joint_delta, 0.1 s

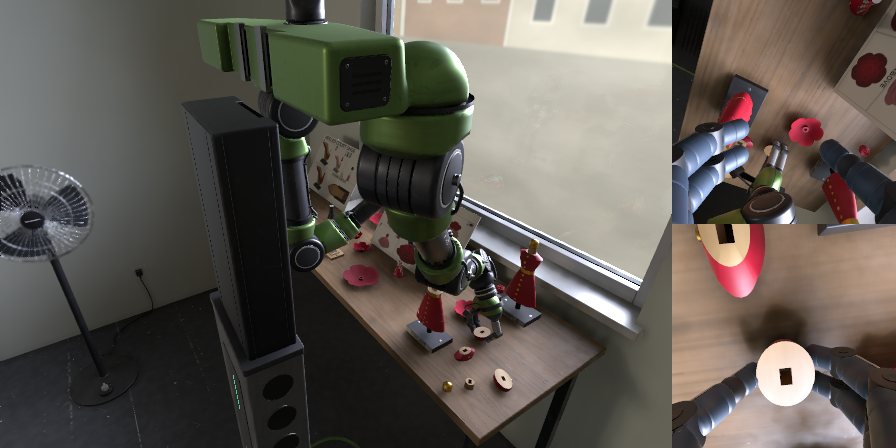R joints -28 31 36 -35 -85 -52, 563 -35 823, 7 3 -100, -2 100 3, 31, tips 0 -24 145, 12 24 146, -12 24 146. L joints -7 -4 127 -13 -84 -148, 477 180 1075, 7 -16 -98, 91 42 0, 55, tips 0 37 145, 12 -35 147, -12 -35 147. Torso joints 777. Base. Camera -261 -643 1737, 41 77 -49, 88 -48 -2

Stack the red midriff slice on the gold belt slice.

R501461635510431387485t500513496i500488497m500489497 L500500500500500500501t500500500i500500500m500500500 B500500500
